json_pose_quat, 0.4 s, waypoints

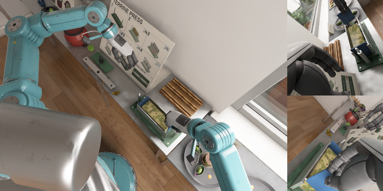R 446 -89 155, 8 7 -99, -1 100 7, 0, tips 15 40 124, 24 54 125, 7 54 125. L 485 236 202, 0 0 -100, -33 94 0, 40, tips 15 -19 124, 24 -74 125, 7 -74 125. Base. Camera 233 -136 788, 31 31 -90, 73 -68 2
{"right": {"position": [0.446, -0.089, 0.155], "rotation": [0.041, -0.006, 0.999, 0.035], "gripper": 0.000, "thumb": [0.015, 0.040, 0.124], "index": [0.024, 0.054, 0.125], "middle": [0.007, 0.054, 0.125]}, "left": {"position": [0.485, 0.236, 0.202], "rotation": [0.002, 0.168, -0.986, 0.000], "gripper": 0.040, "thumb": [0.015, -0.019, 0.124], "index": [0.024, -0.074, 0.125], "middle": [0.007, -0.074, 0.125]}, "base": [0.000, 0.000, 0.000]}

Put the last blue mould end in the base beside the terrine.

{"right": {"position": [0.446, -0.090, 0.145], "rotation": [0.043, -0.008, 0.998, 0.036], "thumb": [0.017, 0.052, 0.120], "index": [0.022, 0.047, 0.123], "middle": [0.006, 0.049, 0.123]}, "left": {"index": [0.024, -0.075, 0.125]}}
